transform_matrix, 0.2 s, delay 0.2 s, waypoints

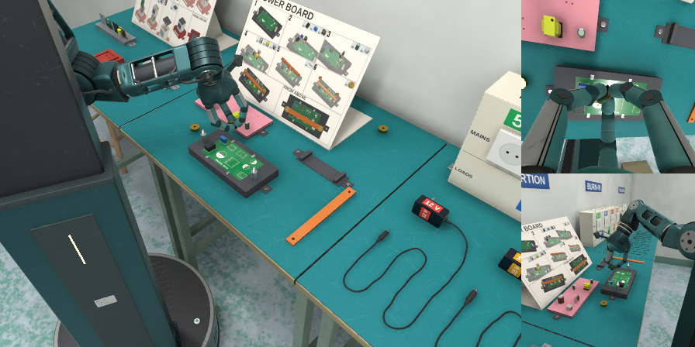R 30 -399 100, -4 -29 -96, -100 -6 6, 5, tips 0 -12 152, 8 5 152, -10 6 152. Base. Camera -781 -198 754, 67 -22 -71, -33 -94 -2
matrix: 0.072 -0.997 -0.036 0.030 -0.955 -0.058 -0.292 -0.399 0.289 0.055 -0.956 0.100; gripper: 0.005; thumb: 0.000 -0.012 0.152; index: 0.008 0.005 0.152; middle: -0.010 0.006 0.152
base: 0.000 0.000 0.000

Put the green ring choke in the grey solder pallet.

matrix: -0.550 -0.835 0.003 0.018 -0.835 0.550 0.000 -0.390 -0.001 -0.003 -1.000 0.070; gripper: 0.000; thumb: 0.000 -0.003 0.148; index: 0.000 0.000 0.148; middle: 0.000 -0.003 0.145
